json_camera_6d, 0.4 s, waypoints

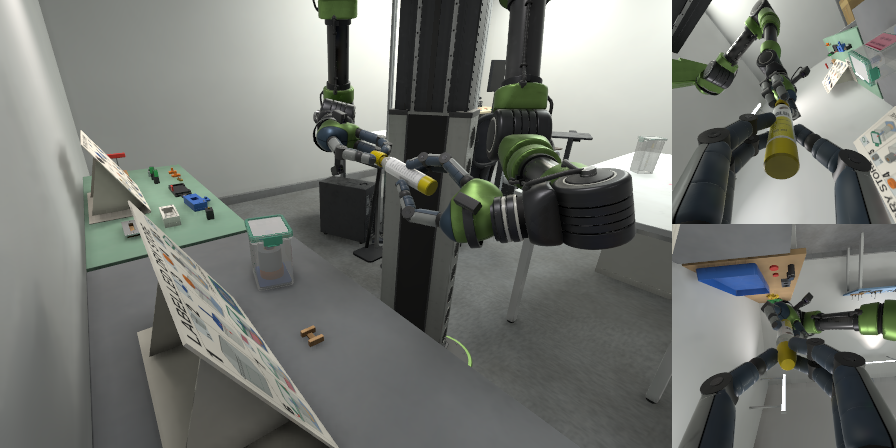R 68 -115 598, 56 49 -67, 82 -22 52, 10, tips 0 -13 144, 12 13 145, -12 14 146. L 116 -72 540, -59 -49 64, -61 79 5, 16, tips 0 16 144, 12 -17 146, -12 -15 146. Base. Camera 457, -1 -92 -39
{"right": {"position": [0.068, -0.115, 0.598], "rotation": [-0.107, 0.844, 0.526, 0.823, -0.222, 0.523], "gripper": 0.010, "thumb": [0.000, -0.013, 0.144], "index": [0.012, 0.013, 0.145], "middle": [-0.012, 0.014, 0.146]}, "left": {"position": [0.116, -0.072, 0.540], "rotation": [0.535, 0.355, 0.767, -0.605, 0.794, 0.055], "gripper": 0.016, "thumb": [0.000, 0.016, 0.144], "index": [0.012, -0.017, 0.146], "middle": [-0.012, -0.015, 0.146]}, "base": [0.000, 0.000, 0.000]}

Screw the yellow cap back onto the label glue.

{"right": {"position": [0.071, -0.111, 0.594], "rotation": [-0.107, 0.843, 0.527, 0.823, -0.221, 0.523], "gripper": 0.000, "thumb": [0.000, 0.004, 0.136], "index": [0.012, -0.003, 0.138], "middle": [-0.012, -0.003, 0.138]}, "left": {"position": [0.116, -0.072, 0.540], "rotation": [0.534, 0.355, 0.768, -0.606, 0.793, 0.055], "gripper": 0.001, "thumb": [0.000, -0.003, 0.135], "index": [0.012, 0.000, 0.139], "middle": [-0.012, -0.001, 0.140]}, "base": [0.000, 0.000, 0.000]}
